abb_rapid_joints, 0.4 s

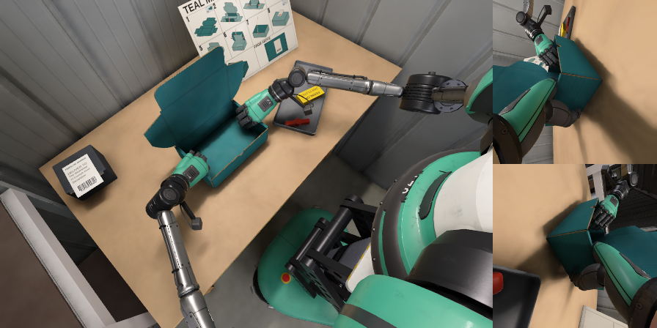R joints 27 34 -37 86 75 -47 -91, 538 -119 821, 54 9 -84, -6 100 6, 5, tips 13 42 123, 21 61 124, 5 61 125, -13 60 122, -27 61 109. L joints 29 36 -37 82 86 -49 -100, 540 130 821, 53 -15 -83, 11 99 -11, 5, tips 14 -40 123, 21 -60 124, 4 -61 125, -12 -61 122, -27 -62 110. Torso joints 316. Base. Camera 213 249 1504, 29 -32 -90, -75 -66 -1
T_ROB_R: MoveAbsJ [27.3,34.3,-36.6,86.2,75.3,-47.4,-90.9], vmax, fine, tool0;
T_ROB_R: g_MoveTo 4.5;
T_ROB_R: Set_thumb [13.5,42.0,122.8];
T_ROB_R: Set_index [20.8,61.5,124.4];
T_ROB_R: Set_middle [4.8,61.4,124.7];
T_ROB_R: Set_ring [-12.7,60.4,121.7];
T_ROB_R: Set_little [-27.5,60.9,109.4];
T_ROB_L: MoveAbsJ [28.7,35.7,-37.0,82.3,85.8,-48.5,-100.2], vmax, fine, tool0;
T_ROB_L: g_MoveTo 4.8;
T_ROB_L: Set_thumb [14.0,-40.5,122.9];
T_ROB_L: Set_index [20.7,-60.0,124.2];
T_ROB_L: Set_middle [4.0,-60.5,124.9];
T_ROB_L: Set_ring [-12.1,-60.8,122.0];
T_ROB_L: Set_little [-27.4,-62.2,109.6];
Set_torso [316.0];
Set_base [0.0,0.0,0.0];

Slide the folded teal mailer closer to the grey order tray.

T_ROB_R: MoveAbsJ [27.0,34.3,-36.6,86.3,75.2,-47.0,-91.1], vmax, fine, tool0;
T_ROB_R: g_MoveTo 8.9;
T_ROB_R: Set_thumb [13.7,40.4,123.0];
T_ROB_R: Set_index [21.0,64.6,124.8];
T_ROB_R: Set_middle [4.8,64.2,125.3];
T_ROB_R: Set_ring [-12.9,63.2,122.0];
T_ROB_R: Set_little [-27.6,63.3,109.6];
T_ROB_L: MoveAbsJ [28.4,35.7,-36.7,82.3,86.1,-48.3,-100.6], vmax, fine, tool0;
T_ROB_L: g_MoveTo 9.2;
T_ROB_L: Set_thumb [13.9,-39.1,123.0];
T_ROB_L: Set_index [20.9,-62.9,124.2];
T_ROB_L: Set_middle [3.9,-63.4,124.8];
T_ROB_L: Set_ring [-12.3,-63.5,122.3];
T_ROB_L: Set_little [-27.5,-64.7,109.8];
Set_base [0.2,-0.1,0.0];
